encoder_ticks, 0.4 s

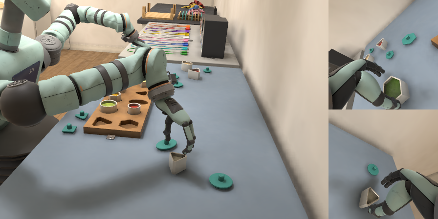R joints 109 63 -70 80 100 -115 118, 695 -284 77, 0 0 -100, 74 -67 0, 55, tips 13 6 104, 18 73 105, 4 73 105. L joints 90 117 -62 123 102 -77 80, 504 417 64, 0 0 -100, -94 -34 0, 69, tips 13 2 104, 18 -80 106, 4 -80 105. Torso joints 99. Base. Camera 702 -926 463, -6 90 -42, 99 9 5
3287,2769,1253,2959,3190,741,3391,55,13,6,104,18,73,105,4,73,105,3070,3378,1340,3452,3211,1168,2963,69,13,2,104,18,-80,106,4,-80,105,99,0,0,2048

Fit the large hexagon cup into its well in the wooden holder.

3275,2764,1247,2957,3178,747,3404,55,13,5,104,18,73,105,4,73,105,3070,3378,1340,3452,3211,1168,2963,69,13,2,104,18,-80,106,4,-80,105,99,0,0,2048
